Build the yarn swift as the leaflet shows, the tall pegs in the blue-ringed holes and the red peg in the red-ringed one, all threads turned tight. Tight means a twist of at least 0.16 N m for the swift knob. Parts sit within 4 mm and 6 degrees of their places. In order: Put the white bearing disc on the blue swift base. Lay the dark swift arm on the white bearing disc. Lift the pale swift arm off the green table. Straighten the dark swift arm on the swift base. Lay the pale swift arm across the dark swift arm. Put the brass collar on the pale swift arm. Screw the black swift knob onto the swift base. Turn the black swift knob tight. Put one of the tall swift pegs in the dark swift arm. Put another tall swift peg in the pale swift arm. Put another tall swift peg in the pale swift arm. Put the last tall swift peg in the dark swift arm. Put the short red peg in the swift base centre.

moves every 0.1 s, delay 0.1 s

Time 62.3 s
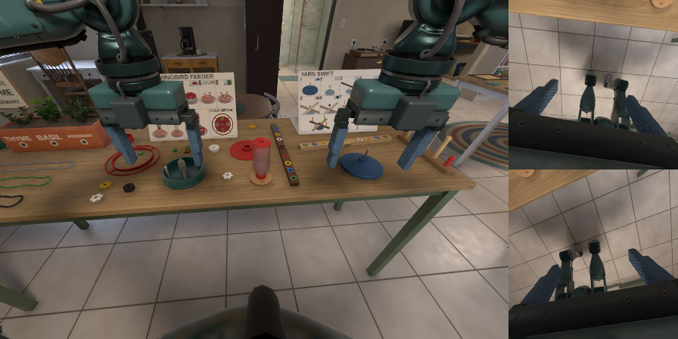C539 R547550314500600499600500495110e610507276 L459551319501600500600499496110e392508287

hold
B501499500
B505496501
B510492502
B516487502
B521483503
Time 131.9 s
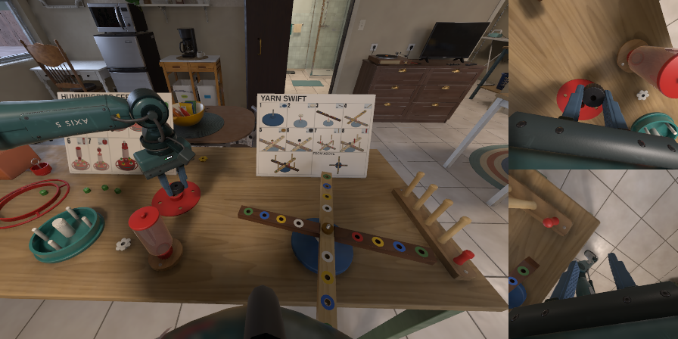C539 R626593277500600500574500433048e627535202 L451590338500600500427500432031e390528294

L553498491500491500500
L553498490500491500500
L553498490500491500500e540492519
L553497490500491499500
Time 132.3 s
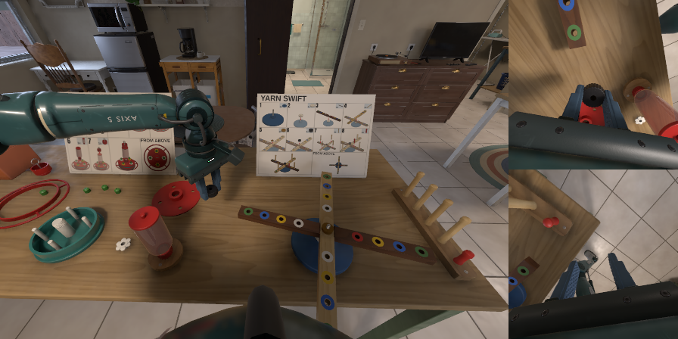C539 R626593277500600500574500433048e627535202 L474589335500600500437500423031e406526304

L553497490500491499500
L552498490500491500500
L548499491500492500500
L538498493501493500500
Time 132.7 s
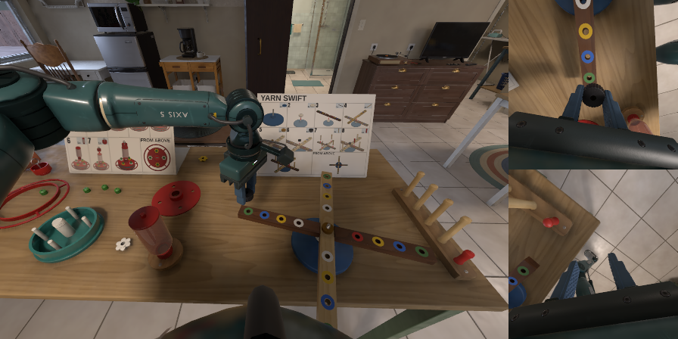C539 R626593277500600500574500433048e627535202 L496587330500600500448500415031e425524311

L527499495501495499500
L514499497
hold
hold
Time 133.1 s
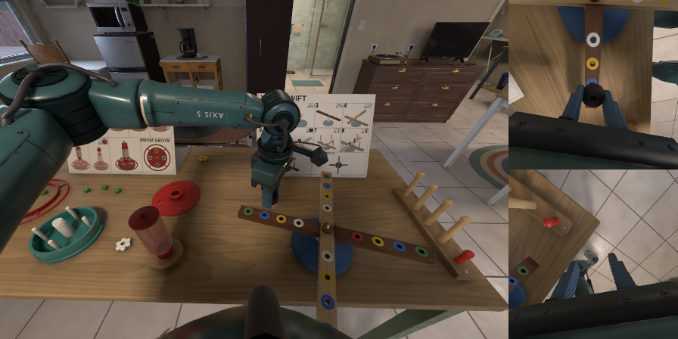C539 R626593277500600500574500433048e627535202 L509587328500600501454501411031e436523312

hold
B500498500
B499494500
B497487500
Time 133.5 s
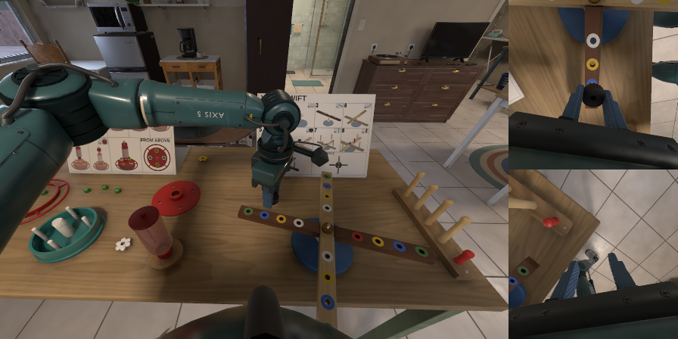C539 R626593277500600500574500433048e628535202 L509587328501600501454501411031e436523312

L501500500 B496480499
B494474499
B493470499
B493467500
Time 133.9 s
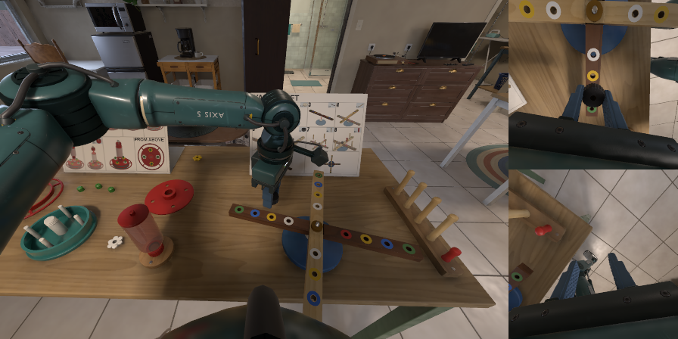C539 R626593277500600500574500433048e628535202 L509587328501600501454501411031e436523312

B493466500
B492466499
B492467499
B493469499
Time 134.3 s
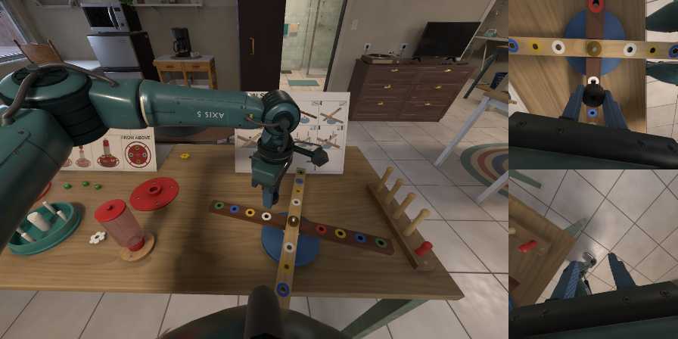C539 R626593277500600500574500433048e627535202 L509587328500600501454501411031e435523312

B494474500
B496480500
B497486500
B498493500
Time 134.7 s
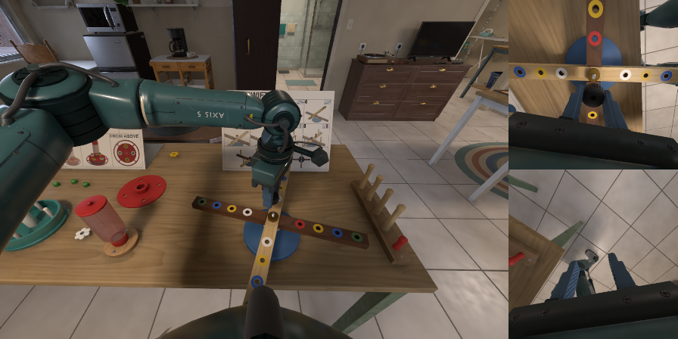C539 R626593277500600500574500433048e627535202 L509587328500600501454501411031e435523312

hold
hold
hold
hold
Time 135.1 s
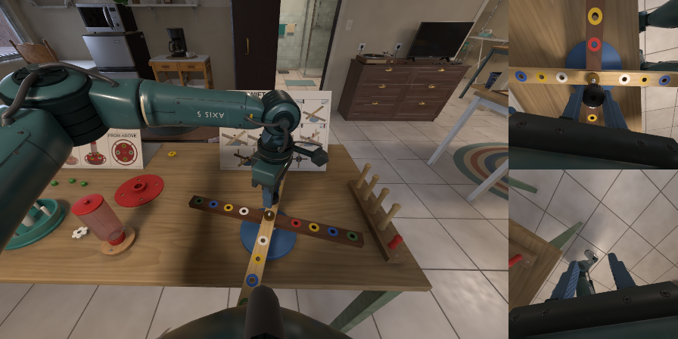C539 R626593277500600500574500433048e628535202 L509587328501600501454501411031e436523312

hold
hold
R499500502500500500488 L500501500500501500500
R495499510500501500500 L500505500500508500500
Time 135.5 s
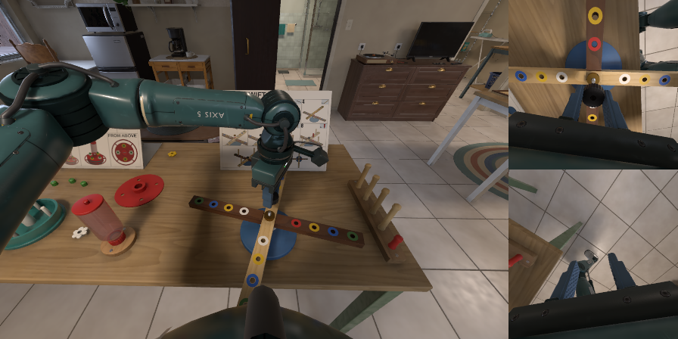C539 R626593277500600500574500433048e627535202 L509587328501600501454501411031e436523312

R491497520500503500500 L500511501500514500500
R486495532500504500500 L500516501500513500500
R482494541500505500500 L500518500500507500500
R479494546500506500500 L500512500500503500500
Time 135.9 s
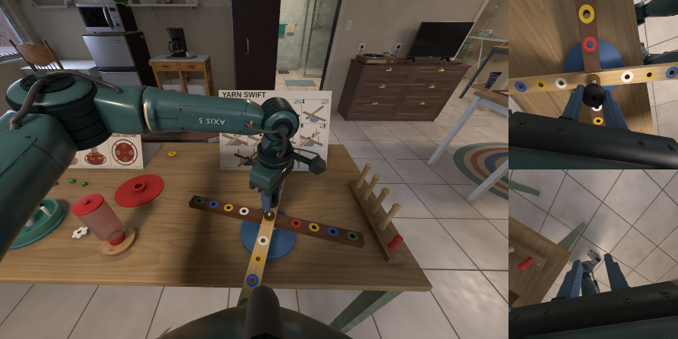C539 R622592285500600500572500430036e630536210 L509591328500600501441501419031e436526313

R478494547500507500500
R478493548500506500500
R478493548500506500500
R479493548501506500500
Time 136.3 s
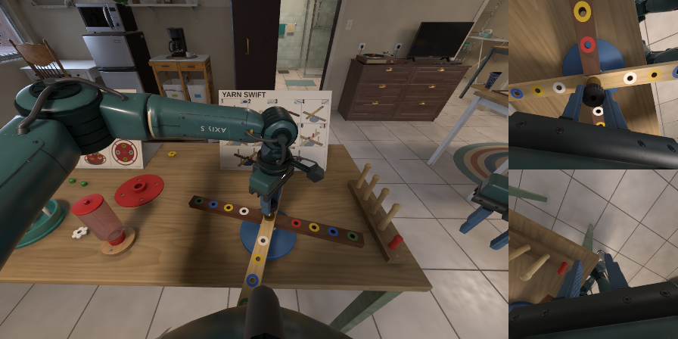C539 R614590305500600499565499424036e633539233 L509594328500600501439501421031e436528313

R479493548501506500500e491503551
R479493548501506500500e487499551
R478493547500506500500e483500549 L500501500
R478493547500506500500
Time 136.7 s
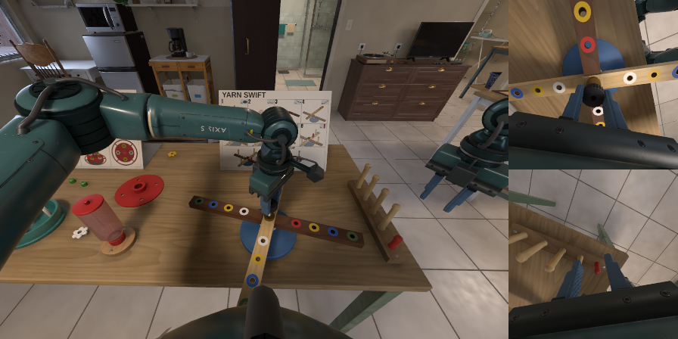C539 R605587325500600500558500418036e629541256 L509594328500600501439501421031e436528313

R479494548501506500500
R480498546501506500500
R481503542501506500500
R487510530
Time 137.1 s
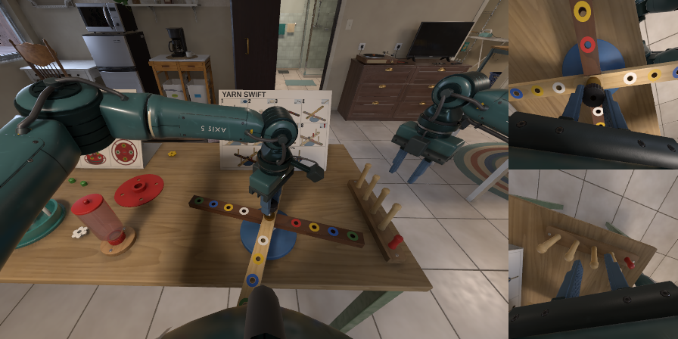C539 R596585345500600499550499413036e619541276 L509594328500600501439501421031e436528313

R493514517501502500500
R498511506
hold
hold
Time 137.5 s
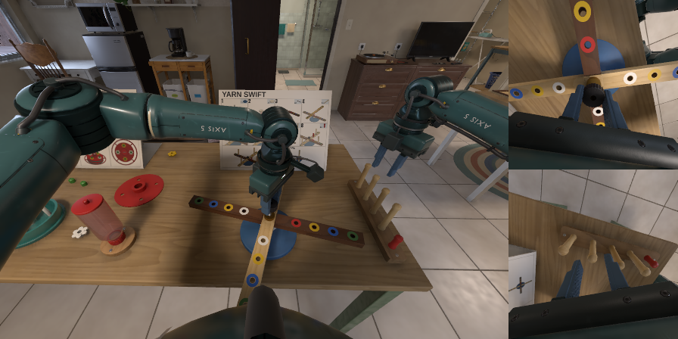C539 R592589354500600500546500411036e613542283 L509594328500600501439501421031e436528313

hold
hold
L500502500
L500505500
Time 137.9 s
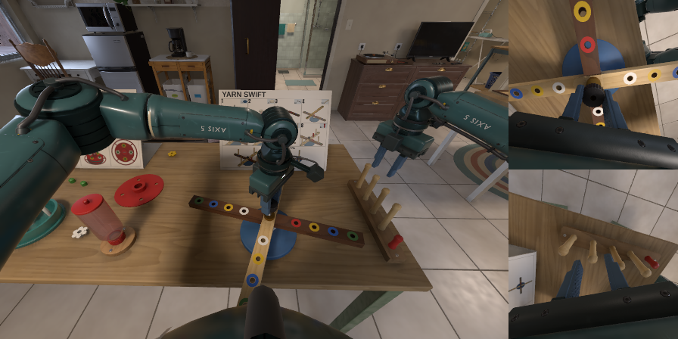C539 R592589354500600500547500411036e614542283 L509594328500600501439501421031e436528313

L500507499
L500508500
L500507500
L500507500
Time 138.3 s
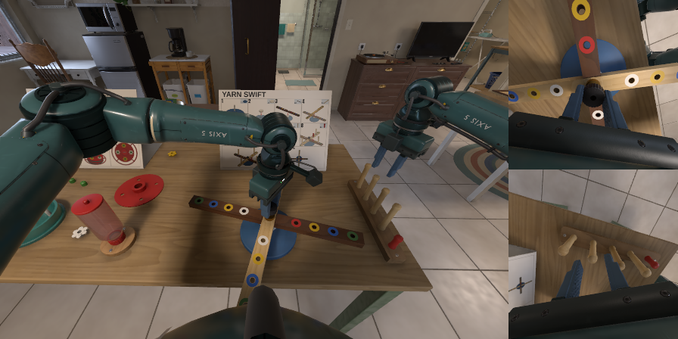C539 R592589354500600500547500412036e614542283 L508597328500600500439500421031e436529313

L500506500
L500507500
L501504500
L501503500
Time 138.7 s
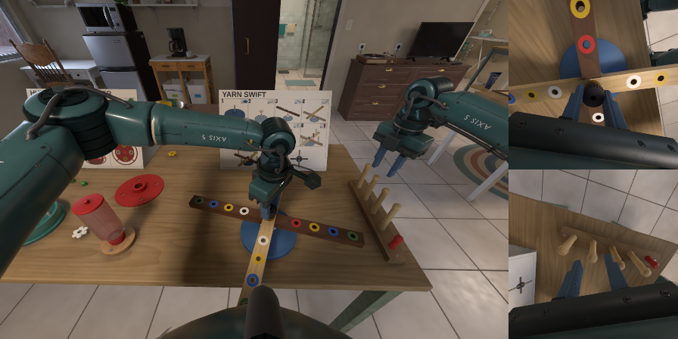C539 R592589354500600500547500412036e614542283 L508599328500600501439501421031e436530313

hold
hold
L501503500500508499500
L501503500500519499500
L501503500499535500500
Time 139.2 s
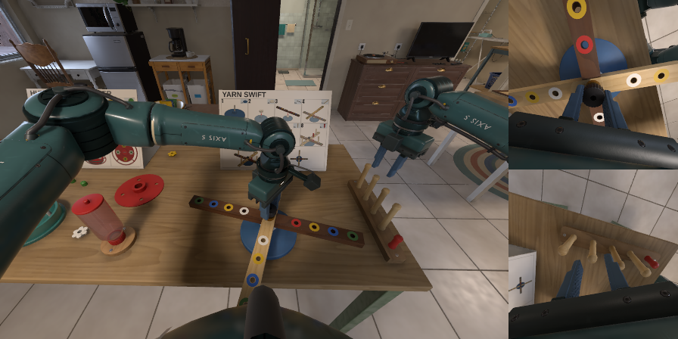C539 R592589354500600500547500412036e614542283 L508599328501600501433501425030e436530313

L501503500499548500500
L501503500499555499500
L501503500499557500500
L501503499499557500500
